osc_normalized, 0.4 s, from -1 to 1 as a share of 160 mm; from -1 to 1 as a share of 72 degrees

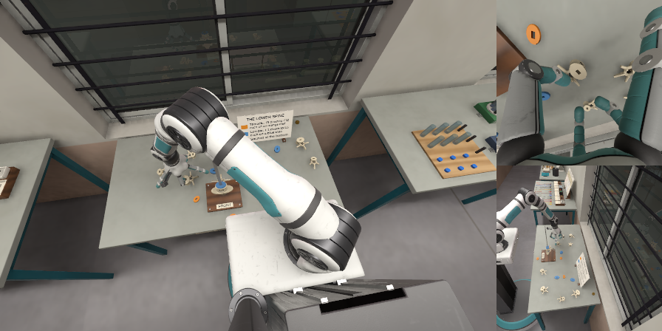R 488 418 103, 11 1 -99, 98 16 11, 53, tips 0 -34 136, 113 -36 129, 20 28 136, -20 28 136, -113 -37 129. Base. Camera 7 180 981, 47 -8 -88, -16 -99 0

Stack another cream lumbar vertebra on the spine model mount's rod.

[0.028, -0.012, -0.198, -0.033, 0.083, 0.272, 0.32, 0.000, 0.000, 0.000, 0.000, 0.000, 0.000, 0.000, 0.000, 0.000, 0.000, 0.000, 0.000, 0.000, 0.000, 0.000, 0.000, 0.000, 0.000]
